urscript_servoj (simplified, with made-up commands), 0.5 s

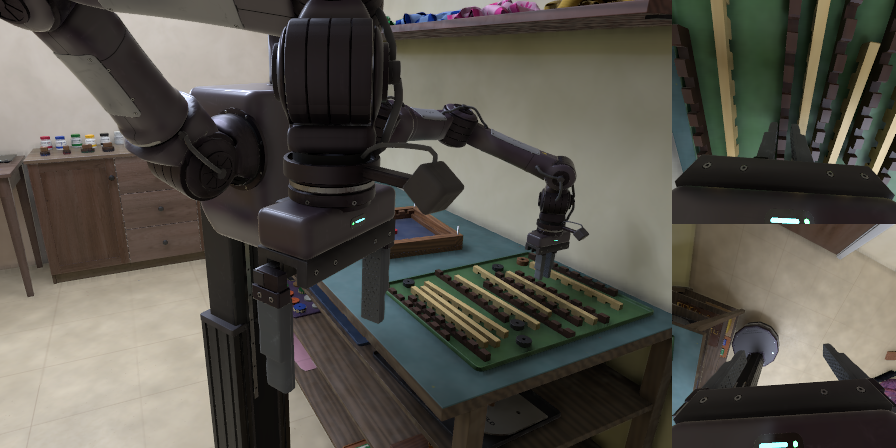R joints -12 137 20 105 -76 44 125, 433 -358 389, 0 0 -100, 0 -100 0, 110. L joints 62 81 -86 62 -67 7 45, 368 641 49, 0 0 -100, -45 -89 0, 18. Torso joints 826. Base. Camera 643 -621 608, -58 74 -34, 79 62 0
right: servoj([-0.2147, 2.3965, 0.3414, 1.8361, -1.3308, 0.7743, 2.1749])
right: rq_move(0)
left: servoj([1.0886, 1.4178, -1.5064, 1.0809, -1.1698, 0.1296, 0.7912])
left: rq_move(213)
set_torso([0.826])
set_base([0.000, 0.000, 0.0000])

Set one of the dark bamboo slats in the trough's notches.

right: servoj([-0.2147, 2.3949, 0.3409, 1.8382, -1.3298, 0.7723, 2.1762])
left: servoj([1.1133, 1.3903, -1.6069, 1.0547, -1.1015, 0.1651, 0.8099])
set_torso([0.827])
set_base([0.000, 0.000, -0.0001])
